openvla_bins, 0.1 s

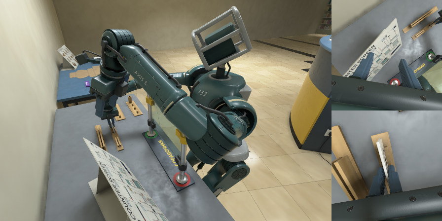R -365 100 1132, 2 85 52, 89 -25 38, 11. L -185 -9 519, -36 71 61, 36 -50 79, 54. Base. Camera 721, 0 -85 -52

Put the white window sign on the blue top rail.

128 128 128 128 128 128 0 128 128 128 128 128 128 125 128 128 128
